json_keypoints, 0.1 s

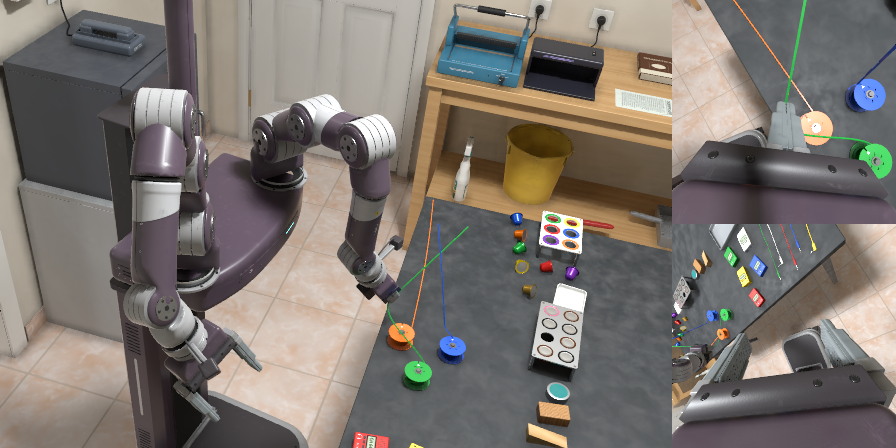R 288 -400 1106, 43 27 -86, -24 -88 -40, 94. L 374 167 894, 25 53 -81, 85 -51 -7, 0. Base. Camera 722 -1111 2082, -29 74 -60, 90 42 8
{"right": {"points": [236.1, -432.9, 1208.7, 302.1, -349.9, 1128.6, 274.3, -450.5, 1082.7]}, "left": {"points": [343.9, 103.8, 990.7, 382.6, 162.2, 892.8, 365.5, 172.5, 894.2]}, "base": [0.0, 0.0, 0.000]}

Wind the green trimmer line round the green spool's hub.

{"right": {"points": [236.9, -430.5, 1209.5, 302.9, -347.7, 1129.2, 275.1, -448.4, 1083.5]}, "left": {"points": [344.9, 104.5, 988.9, 382.7, 163.5, 890.9, 365.5, 173.7, 892.5]}, "base": [0.1, -0.1, -0.001]}
